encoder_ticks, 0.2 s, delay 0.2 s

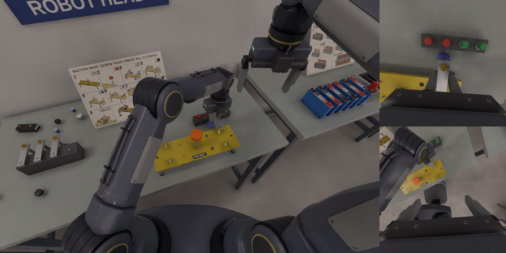R joints -12 11 13 78 -21 100 23, 407 -183 1286, 0 0 -100, 0 -100 0, 110. L joints -33 70 -3 53 -15 68 61, 556 -101 968, 0 0 -100, 37 -93 0, 25. Torso joints 590. Base. Head 1 54. Camera 47 1 1595, 59 2 -81, 3 -100 0
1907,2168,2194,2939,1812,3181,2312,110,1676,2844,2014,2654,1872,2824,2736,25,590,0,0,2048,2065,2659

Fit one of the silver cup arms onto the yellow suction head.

1908,2168,2193,2939,1812,3181,2311,110,1676,2845,2016,2659,1870,2819,2729,0,590,0,0,2048,2065,2659
